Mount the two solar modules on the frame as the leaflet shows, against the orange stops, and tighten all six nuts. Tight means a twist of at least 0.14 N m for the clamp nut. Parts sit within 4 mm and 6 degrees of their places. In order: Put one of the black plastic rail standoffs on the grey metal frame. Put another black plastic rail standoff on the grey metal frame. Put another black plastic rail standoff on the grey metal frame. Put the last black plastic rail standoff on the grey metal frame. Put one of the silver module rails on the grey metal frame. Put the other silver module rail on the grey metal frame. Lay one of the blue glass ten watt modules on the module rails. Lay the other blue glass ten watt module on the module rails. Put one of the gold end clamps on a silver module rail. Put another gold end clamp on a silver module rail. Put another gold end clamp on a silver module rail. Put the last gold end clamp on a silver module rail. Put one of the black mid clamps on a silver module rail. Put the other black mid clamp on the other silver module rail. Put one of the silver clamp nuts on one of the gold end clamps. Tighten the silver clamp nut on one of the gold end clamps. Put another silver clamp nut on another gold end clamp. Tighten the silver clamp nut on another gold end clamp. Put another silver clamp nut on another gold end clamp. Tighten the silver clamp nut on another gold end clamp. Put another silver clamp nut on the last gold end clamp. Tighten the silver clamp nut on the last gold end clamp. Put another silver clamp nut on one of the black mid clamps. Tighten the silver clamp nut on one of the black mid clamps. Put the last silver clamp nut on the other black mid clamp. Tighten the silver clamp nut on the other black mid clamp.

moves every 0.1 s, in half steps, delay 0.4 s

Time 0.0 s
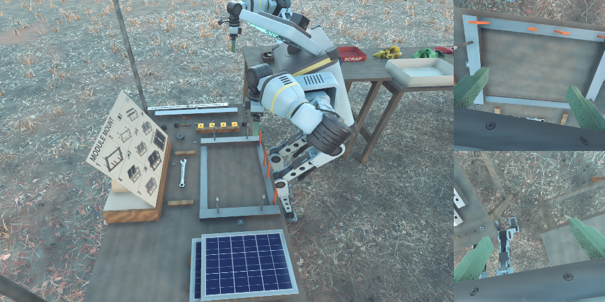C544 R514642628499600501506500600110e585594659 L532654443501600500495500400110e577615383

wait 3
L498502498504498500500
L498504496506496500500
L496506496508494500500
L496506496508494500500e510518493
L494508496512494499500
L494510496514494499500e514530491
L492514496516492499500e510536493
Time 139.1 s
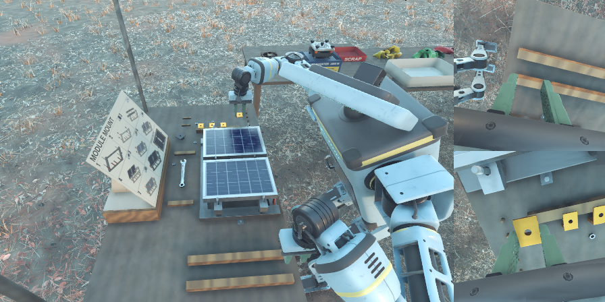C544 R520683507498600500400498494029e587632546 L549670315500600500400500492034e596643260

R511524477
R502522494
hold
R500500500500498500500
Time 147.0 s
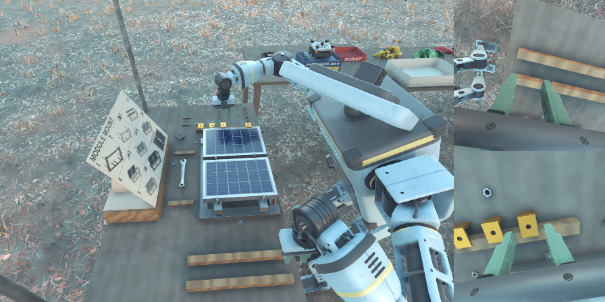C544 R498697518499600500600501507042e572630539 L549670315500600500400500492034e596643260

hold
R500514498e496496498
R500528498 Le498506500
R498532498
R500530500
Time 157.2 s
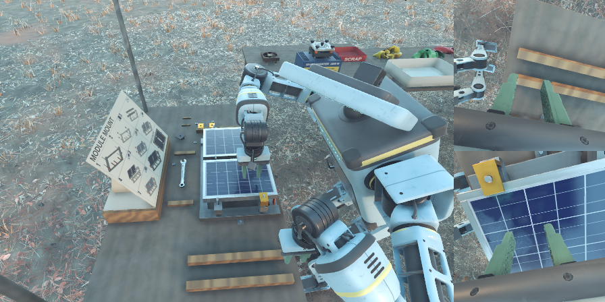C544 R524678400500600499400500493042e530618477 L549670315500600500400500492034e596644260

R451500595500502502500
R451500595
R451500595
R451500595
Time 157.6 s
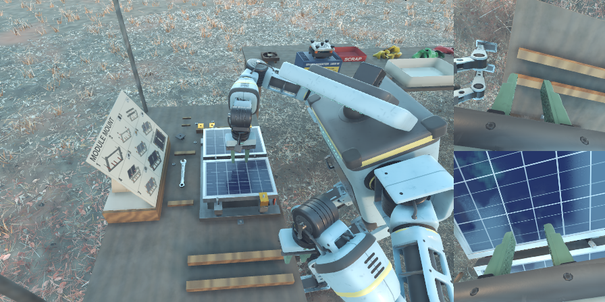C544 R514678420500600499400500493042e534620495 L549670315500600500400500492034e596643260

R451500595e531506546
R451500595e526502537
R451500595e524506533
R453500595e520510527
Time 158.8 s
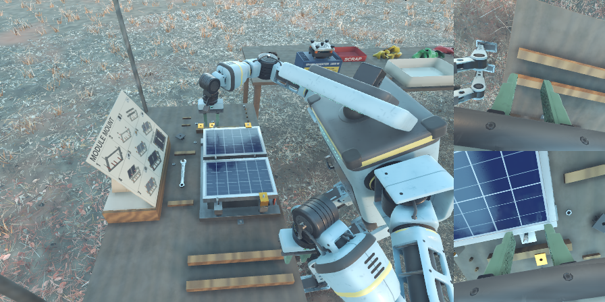C544 R483679482499600499400499494042e550625522 L549670315500600500400500492034e596644260

R461550578e475522475
R464548570e474520469
R475540546
R487534519
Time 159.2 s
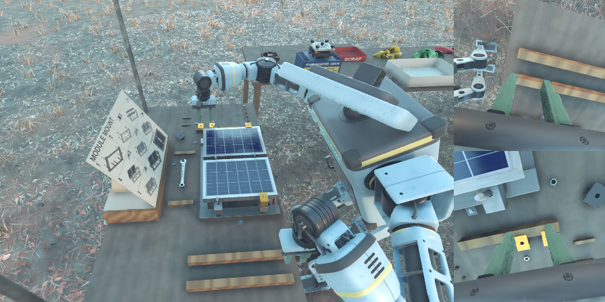C544 R474686502499600498400499494042e549630521 L549670315500600500400500492034e596644261

R496520504
hold
hold
hold
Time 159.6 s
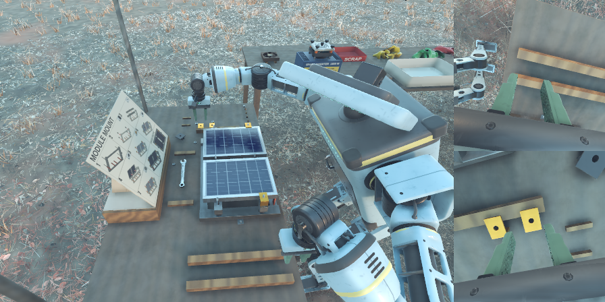C544 R467697516499600498400499494042e544635516 L549670315500600500400500492034e596643260

hold
R498514500502502500500
R498530500
R500534498
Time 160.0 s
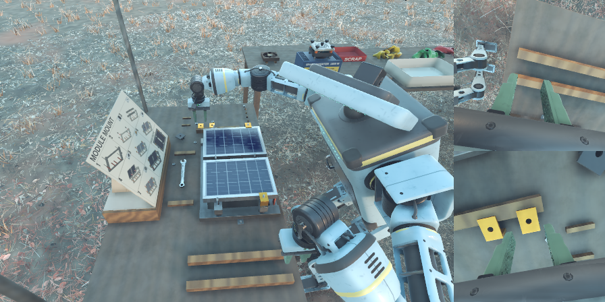C544 R466699517499600499400499494042e544637515 L549670315500600500400500492034e596643260

R500528498
R500522498
R500520500
hold
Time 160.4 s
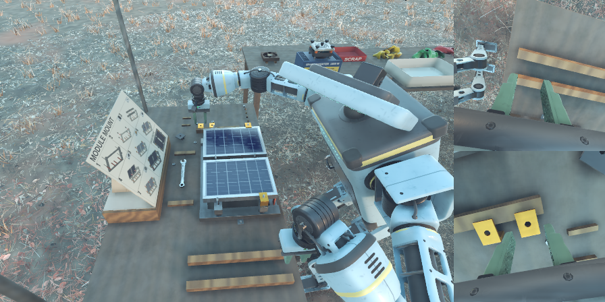C544 R466703517499600500400499495042e543638514 L549670315500600500400500492034e596643260

hold
hold
R500500500500500500460
R500500500500500500460
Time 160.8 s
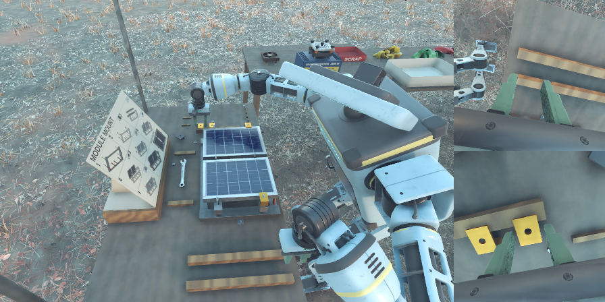C544 R466708517499600500400499495042e543641514 L549670315500600500400500492034e596643260

R500500500500500500463
hold
hold
hold
R500474500
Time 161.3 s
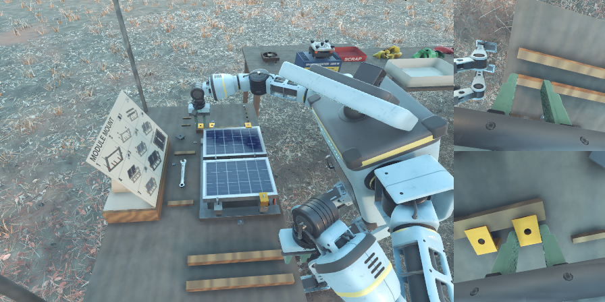C544 R466708517499600500400499495029e543641514 L549670315500600500400500492034e596643260

R502444496
R513420481
R526412462e522450531
R539416446e528452534
R546424433e528462530
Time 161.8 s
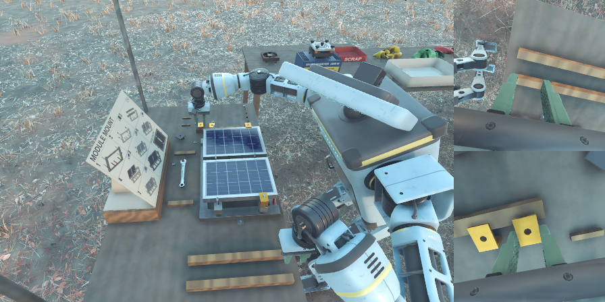C544 R466704517499600500400499495029e543640514 L549670315500600500400500492034e596643260

R550432427e523466525
R552438425498498498500
R553456421
R552478425
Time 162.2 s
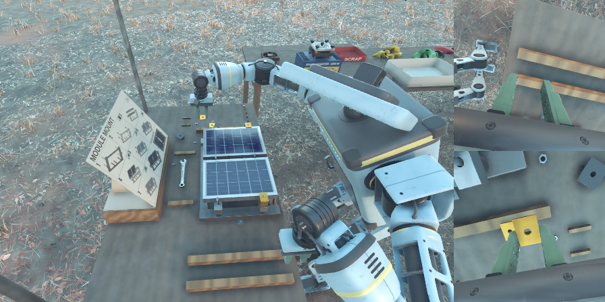C544 R472686507499600500400499495029e548631520 L549670315500600500400500492034e596643260

R535506450
R515524477
R504524494
hold
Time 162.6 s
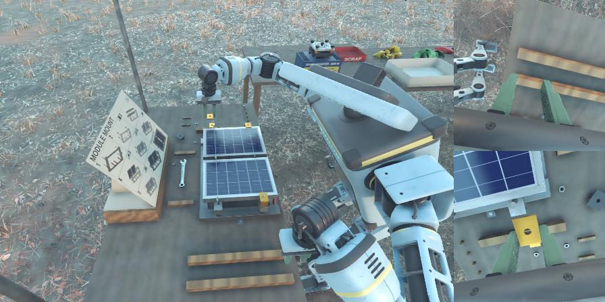C544 R483675491499600500400499494029e553625525 L549670315500600500400500492034e596644260

hold
hold
R498502500
R498506500
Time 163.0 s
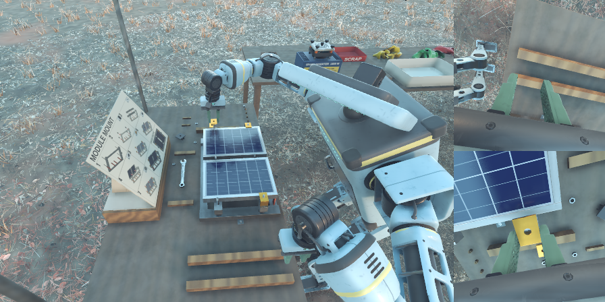C544 R487678486499600499400499494029e553626526 L549670315500600500400500492034e596644261

R500510500
R500512500
R500512502
R500510502502500500500
R500510500
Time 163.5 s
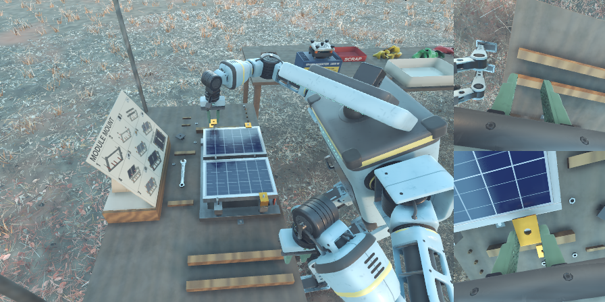C544 R487679486499600499400499494029e553627526 L549670315500600500400500492034e596644260

R500510498
R500512500
R500512500
R500510500
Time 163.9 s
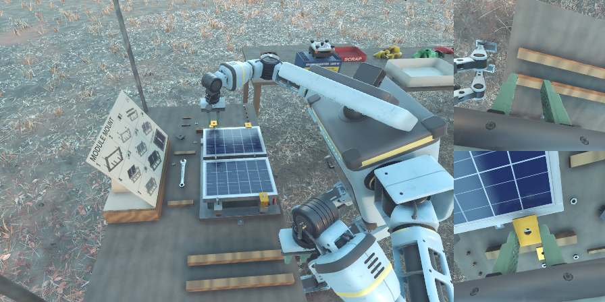C544 R487681487499600500400499494029e553628526 L549670315500600500400500492034e596644260

R500510500e500496500
R500510500
R500510500
R500508500500500500510
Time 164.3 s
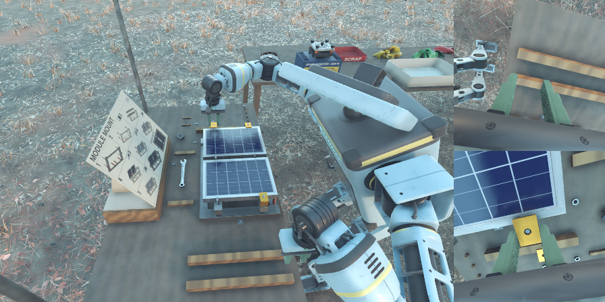C544 R487684487499600500400499494029e553628526 L549670315500600500400500492034e596644260

R500504500500500500509
hold
hold
hold
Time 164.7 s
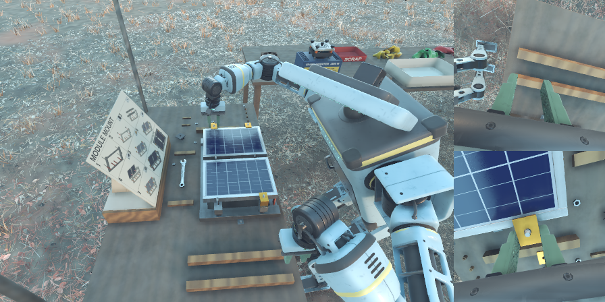C544 R487686487499600500400499494029e553628525 L549670315500600500400500492034e596643260

hold
R500476502
R498456504500502500504
R498458506500510500500
R499476510500518500500
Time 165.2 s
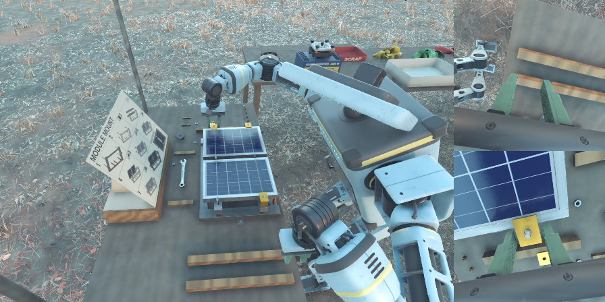C544 R487687487499600500400499494038e553629525 L549670315500600500400500492034e596643260

R499488510500526500500
R499494510500534500500
R498496508500536500500
R499498510500538500500e502492500
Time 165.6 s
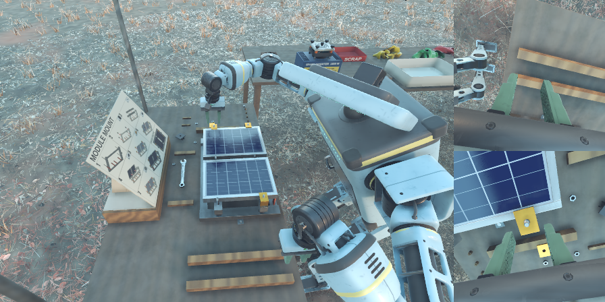C544 R486679487499600500400499498042e553627526 L549670315500600500400500492034e596643260

R499500514500538498500
R497498516500536500500
R497500516500536500500
R497500514502538500500
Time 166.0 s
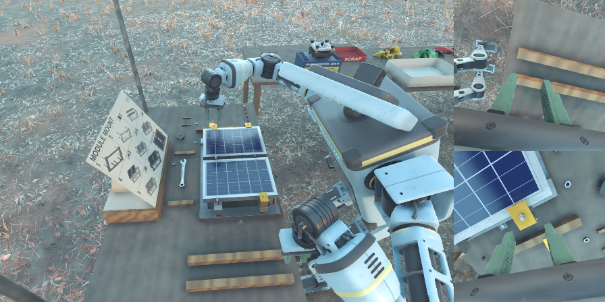C544 R486678490499600500403499523042e554626526 L549670315500600500400500492034e596643260

R499500512502538500500
R499500510500536500500
R499500510500536500500
R498502508500538500500
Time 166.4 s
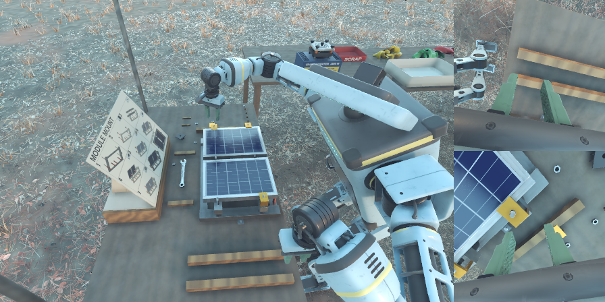C544 R486678493500600500413500549042e555625527 L549670315500600500400500492034e596643260

R500504508500538500500
R499506512500536500500e504496502
R499508514500536500500
R497508514500536500500
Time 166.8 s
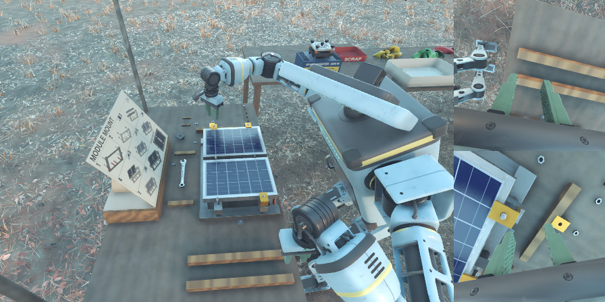C544 R485678495500600500430500571042e555626527 L549670315500600500400500492034e596643260

R497510514500538500500
R497508512500536500500
R499508512500536500500
R499508510500536500500
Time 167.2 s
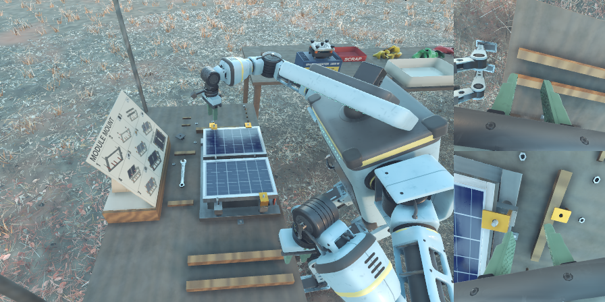C544 R485679498500600500452500588042e556626527 L549670315500600500400500492034e596643260

R499508510500538500500
R499508510500538500500e500498502
R499510510500536500500e502498504
R499510510500536500500e502502504
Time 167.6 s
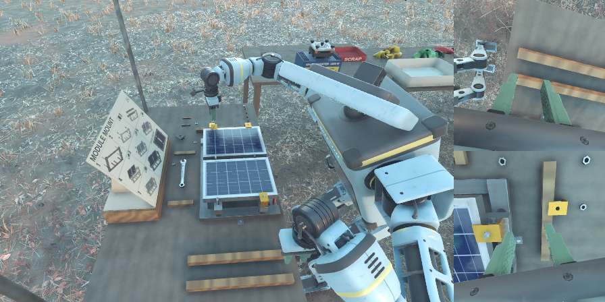C544 R484681500500600500478500597042e556627528 L549670315500600500400500492034e596643260

R499512514500536500500e502504504
R497512516500536500500e502502502
R499514516500536500500
R499514514500538500500
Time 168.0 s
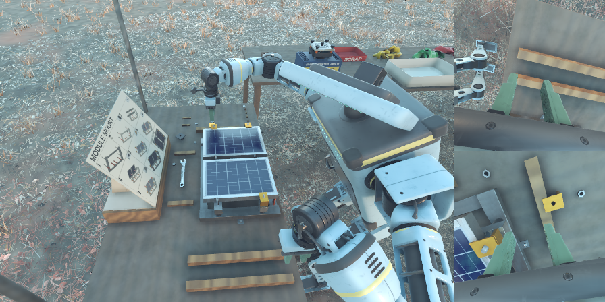C544 R484683503500600500505500600042e556627528 L549670315500600500400500492034e596643260

R497512514500538500500
R497512514500538500500
R499512512502536500500
R499512512502536500500
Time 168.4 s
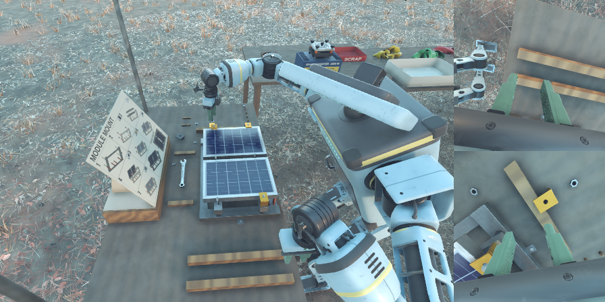C544 R484686506500600499532501595042e557628529 L549670315500600500400500492034e596643260

R499512512500536500500
R499510514500536500500
R497510512500538500500e500498500
R497512512500538502500e498498500
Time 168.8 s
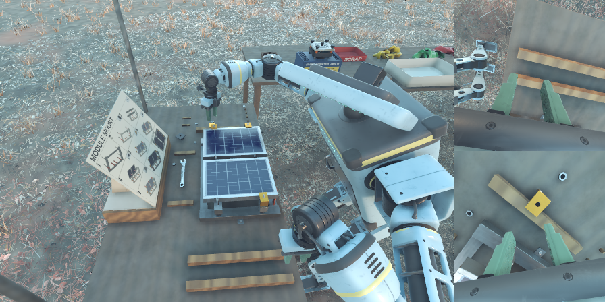C544 R483688509500600500557500582042e557629529 L549670315500600500400500492034e596643260

R497510512500536502500e502500502
R499510514500536500500
R499512512500536500500
R499512512500536500500
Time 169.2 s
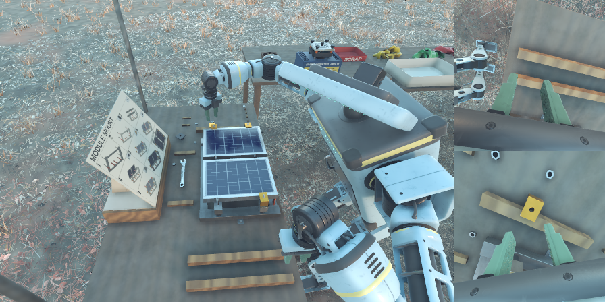C544 R483691511500600499578500563042e557630529 L549670315500600500400500492034e596643260

R497510512500536500500
R497512512500538500500
R499512510500538500500
R499514510500534500500
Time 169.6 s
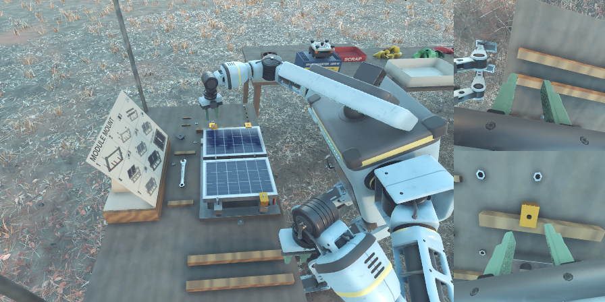C544 R482693514500600499592501539042e558630530 L549670315500600500400500492034e596643260

R500518508500522500500
R500522504
R500516502
hold
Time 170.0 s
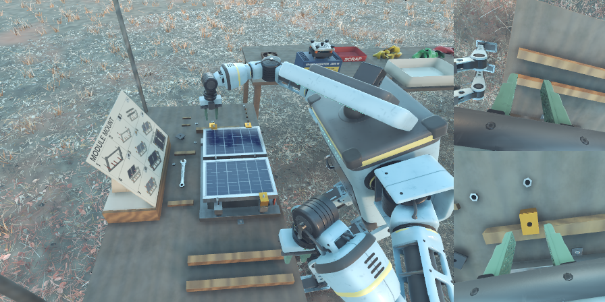C544 R482696517500600499599501512042e557632530 L549670315500600500400500492034e596643260

hold
hold
R500514500e498498498
R500528498502500500500
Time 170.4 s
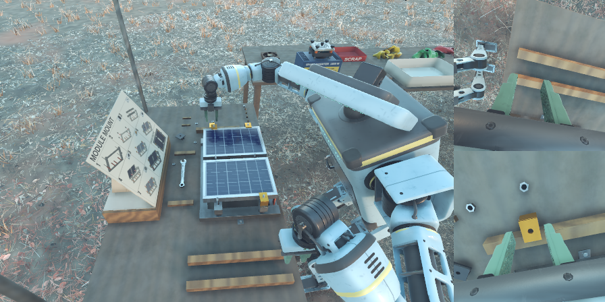C544 R482699518500600499600501506042e557633530 L549670315500600500400500492034e596643260

R500532498
R500526500
R500522500
R500518500
R500510500
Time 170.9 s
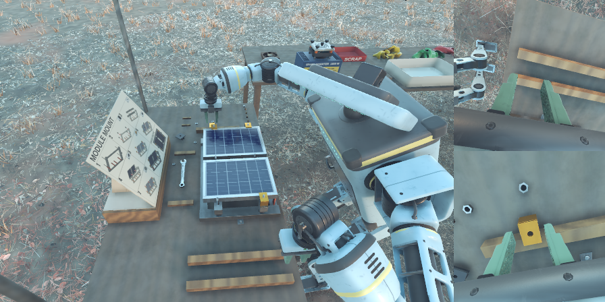C544 R482702517500600499600500506042e557634529 L549670315500600500400500492034e596644260

R500504500
hold
R500500500500500500460
R500500500500500500460
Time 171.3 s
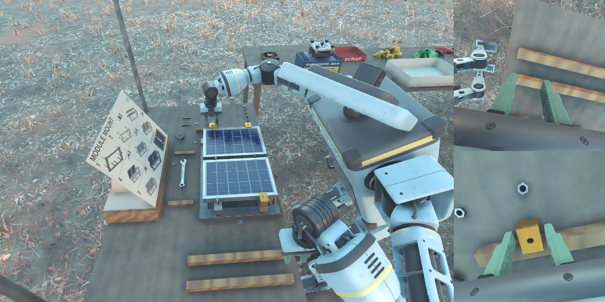C544 R482707517500600500600500506042e556636529 L549670315500600500400500492034e596644261

R500500500500500500460
R500500500500500500470
hold
hold
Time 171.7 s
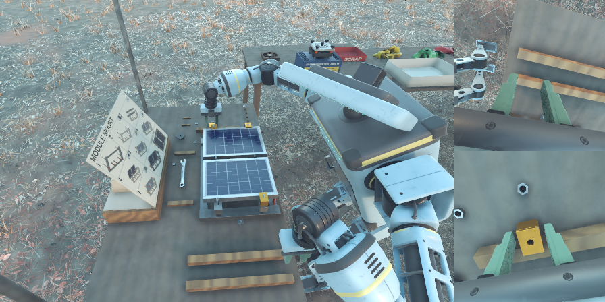C544 R482708517500600500600500506035e556636529 L549670315500600500400500492034e596644261

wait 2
R500474500
R502446500
R516422501
R534412502e534466526
R554412505e550470537
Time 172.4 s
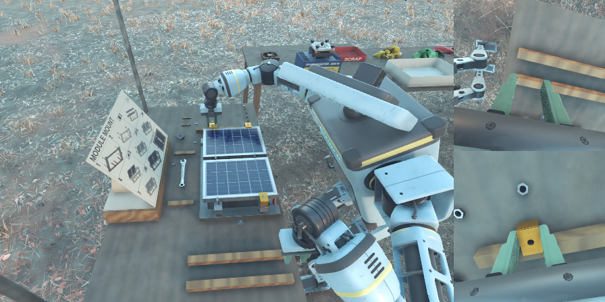C544 R482707517500600500600500506029e556636529 L549670315500600500400500492034e596644261

R568418506e560476537
R570424506
R566432504
R550448505
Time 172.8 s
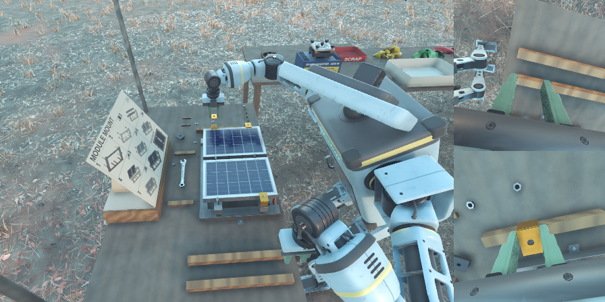C544 R487690517499600500600501506029e561631532 L549670315500600500400500492034e596644260

R532468502
R514486501
R504496500
R500500500
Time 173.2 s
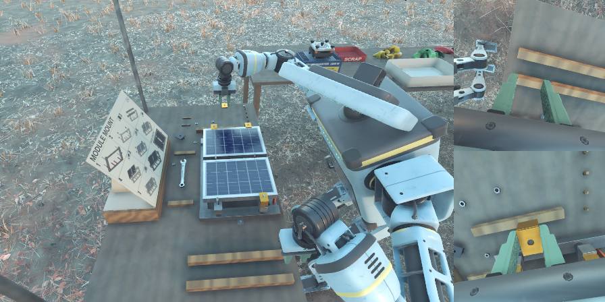C544 R501675519499600500600501506029e574627540 L549670315500600500400500492034e596644260

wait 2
B500497503
B500493509
B500488515
B501483521
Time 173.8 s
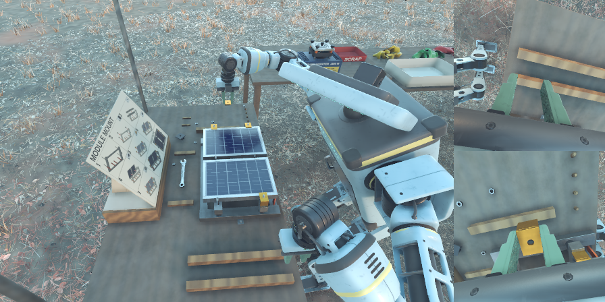C544 R504672519499600500600501506029e577627542 L549670315500600500400500492034e596644260

B501478527
B502474532
B502471536
B502469540
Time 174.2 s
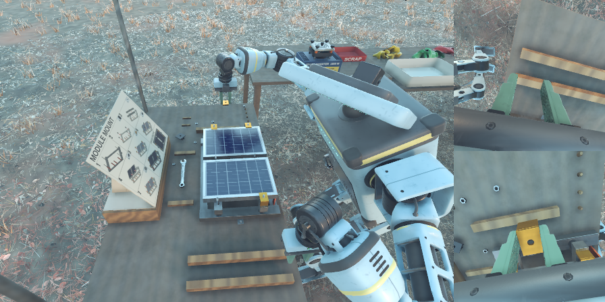C544 R500672518499600500600501509029e574627543 L552670316500600500401500489034e599644262

B502466544
B503464546
B503463546
B503462547
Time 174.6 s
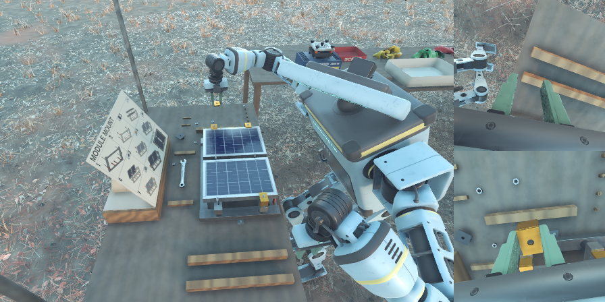C544 R488672516500600500598500519029e560627547 L559670320500600500402500479034e611644270

B503463546
B503464546
B502466543
B502468540
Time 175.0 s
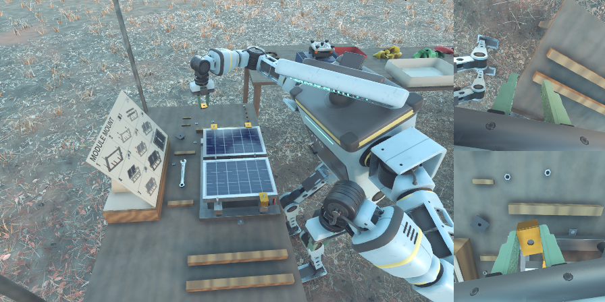C544 R471672510500600500595500532029e538627551 L568670326500600500406500466034e626644284

B502471536
B502474532
B501478528
B501483522
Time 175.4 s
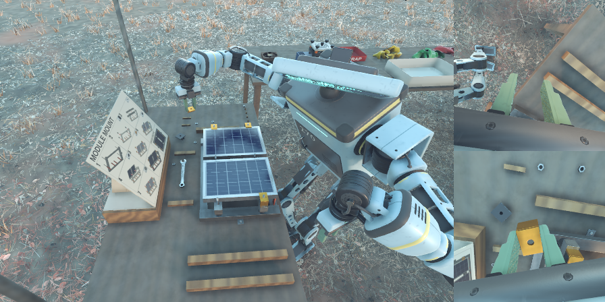C544 R456672503500600500589500545029e516627552 L577670333500600500411500454034e640644299

B501488516
B500492510
hold
hold
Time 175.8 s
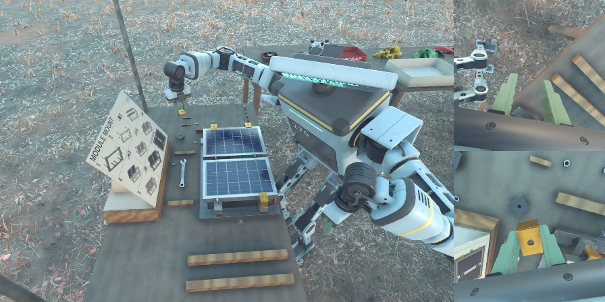C544 R445672497500600500585500553029e500627551 L582670339500600500416500446034e649644312

hold
hold
hold
hold
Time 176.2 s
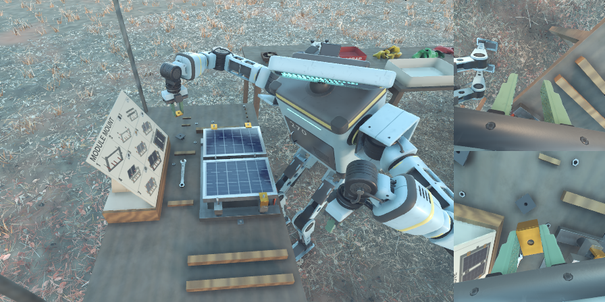C544 R443672495500600500584500555029e495627551 L583670340500600500417500444034e651644316

hold
R502500496500498500500
R509500479500488500500
R518500459500474500500
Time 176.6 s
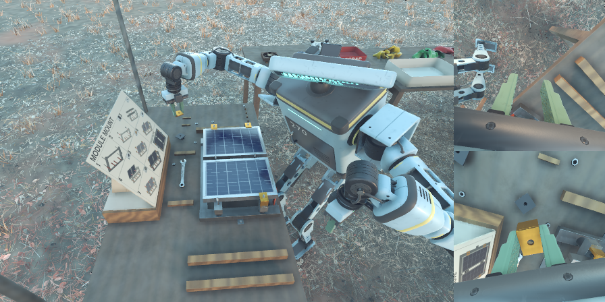C544 R443672495500600500584501555029e495627551 L583670340500600500417500444034e651644316

R523500447500466500500
R525502440500464500500
R525502440500464498500
R525500440500462498500
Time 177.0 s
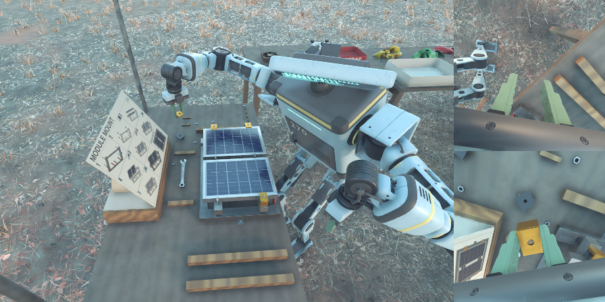C544 R444672492499600500580501560029e495627550 L583670340500600500417500444034e651644316

R527500440500462500500e484488469
R527500440498464500500e484488467
R526500438498464500500e484490465
R524502438500462500500e484488461
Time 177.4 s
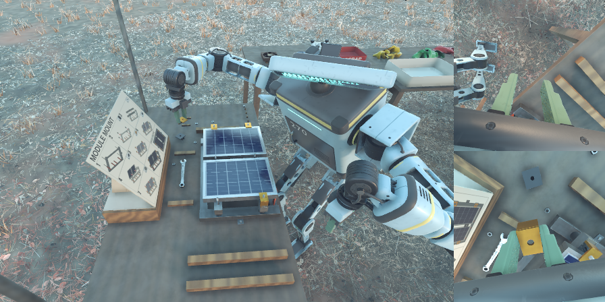C544 R449672479500600500561500579029e491626545 L583670340500600500417500444034e651644316

R525502440500462500500
R525500440500462500500
R525500440500464500500
R525500440500464500500
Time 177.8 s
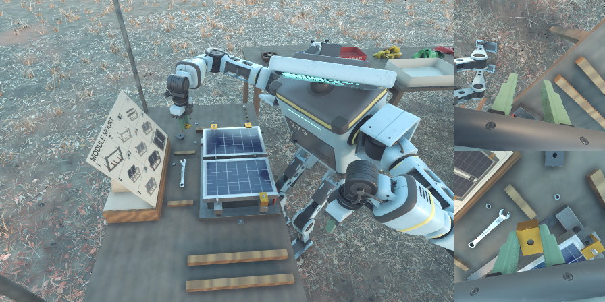C544 R455672466500600500537501593029e488624537 L583670340500600500417500444034e651644316

R527500440500462498500
R527500440500462498500
R525500440498464500500e491488450
R525502440498464500500
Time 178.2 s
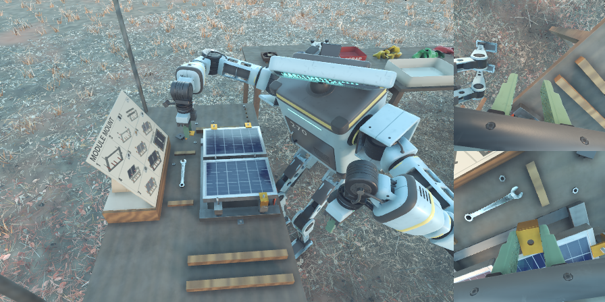C544 R460673453499600500510500600029e484622528 L583670340500600500417500444034e651644316

R525500440500462500500
R525502440500462500500
R524500438500464500500
R525500440500464500500
